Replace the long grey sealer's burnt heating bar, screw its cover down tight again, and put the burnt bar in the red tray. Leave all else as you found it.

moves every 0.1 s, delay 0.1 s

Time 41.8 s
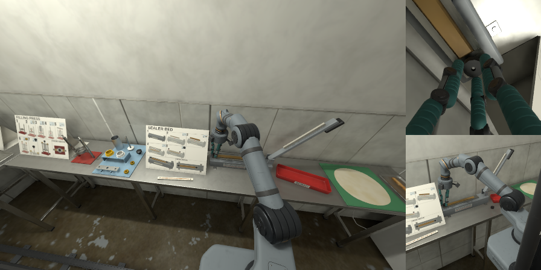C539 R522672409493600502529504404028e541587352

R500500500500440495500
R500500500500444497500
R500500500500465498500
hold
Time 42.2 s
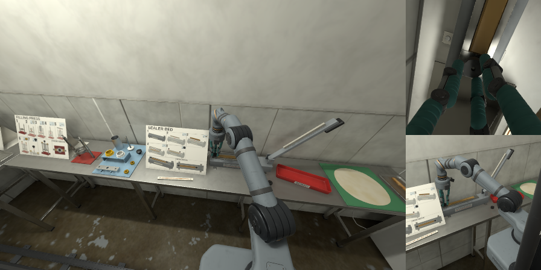C539 R521672409499600500590501456028e538590353

R500500500500498499500
hold
hold
R500500500500504500510
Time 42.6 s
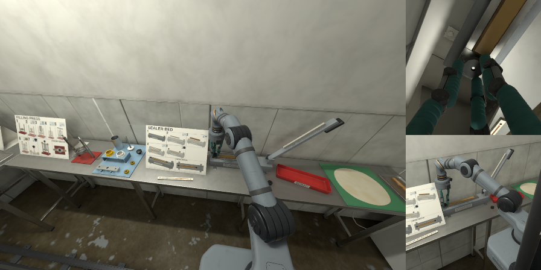C539 R521672409500600500592500460028e538590353

R500500500500511500507
R500500500500529501500e504501499
R500500500501546502500
R502500500501555504500
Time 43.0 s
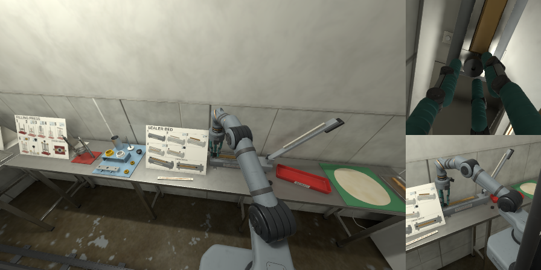C539 R521672409498600500575501434035e539590353

R501500500500557507500
R501500500500556508500
R501500500499556508500
R500500499497556508500
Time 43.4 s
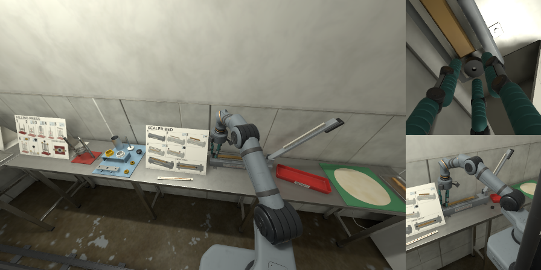C539 R522672409490599505491505401035e545585350

R500500499495556507500
R500500500493556505500
R499499501493556504500
R499500500493556504500e500500500
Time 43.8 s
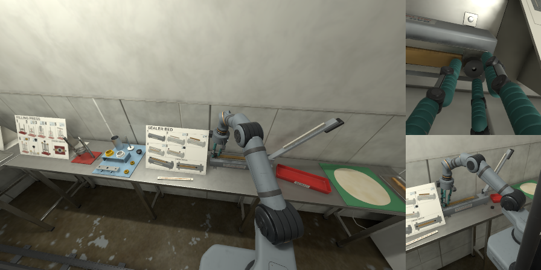C539 R522672409487599507420493440035e545583349

R500500499493556504500
R501500500493556504500
R500500501493556504500
R499501500492555504500
